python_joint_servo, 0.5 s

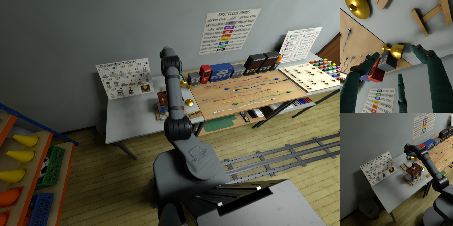R joints -19 30 59 57 -46 59 -7, 753 -169 913, 22 -44 -87, 9 90 -42, 102. Torso joints 741. Base. Head -17 56. Camera 8 149 1563, 53 -16 -83, -29 -96 0
arm.servo_j([-0.339, 0.528, 1.022, 0.987, -0.800, 1.025, -0.129])
arm.gripper.move(0.102)
torso.move(0.741)
base.move(0.000, 0.000, 0.000)
head.move(-0.296, 0.981)

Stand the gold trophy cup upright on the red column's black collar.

arm.servo_j([-0.255, 0.429, 1.172, 0.844, -0.853, 0.999, -0.172])
